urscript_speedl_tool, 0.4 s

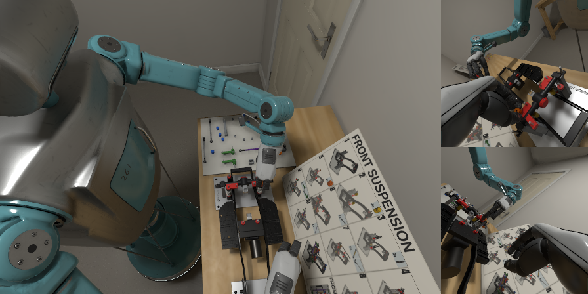R 126 587 80, 37 82 43, 32 -55 78, 12, tips 15 33 124, 21 60 125, 4 60 125. L 87 617 283, 1 100 -3, 14 3 99, 0, tips 10 -35 125, 21 -56 126, 7 -45 70. Base. Camera 732, -5 83 55, 100 6 0

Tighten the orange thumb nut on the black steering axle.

speedl(in_tool([0.000, 0.000, 0.000, 0.00, 0.00, 0.00]), a=5) # right
rq_move(223) # right
set_thumb([0.000, 0.000, 0.000]) # right
set_index([0.000, 0.000, 0.000]) # right
set_middle([0.000, 0.000, 0.000]) # right
speedl(in_tool([0.000, 0.000, 0.000, 0.00, 0.00, 0.00]), a=5) # left
rq_move(255) # left
set_thumb([-0.022, 0.027, 0.005]) # left
set_index([0.017, -0.026, 0.006]) # left
set_middle([0.000, 0.000, 0.000]) # left
set_base([0.000, 0.000, 0.000])
